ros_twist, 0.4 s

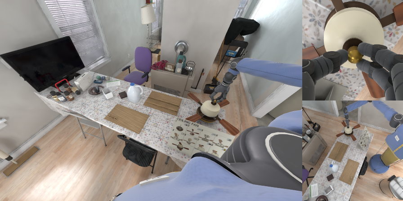R 515 -859 1001, -1 0 -100, -39 -92 0, 13, tips 0 -18 175, 15 18 177, -15 18 177. Base. Head -23 46. Camera 128 -43 1698, 64 -27 -72, -39 -92 -1

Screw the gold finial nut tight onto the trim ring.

twist: {linear: {x: -0.002, y: 0.002, z: -0.009}, angular: {x: 0.00, y: 0.00, z: 0.00}}
gripper: {position: 0.000}
thumb: {thumb_x: 0.000, thumb_y: 0.000, thumb_z: 0.000}
index: {index_x: 0.000, index_y: 0.000, index_z: 0.000}
middle: {middle_x: 0.000, middle_y: 0.000, middle_z: 0.000}
cmd_vel: {linear: {x: 0.000, y: 0.000}, angular: {z: 0.000}}
head: {pan: 0.00, tilt: 0.00}
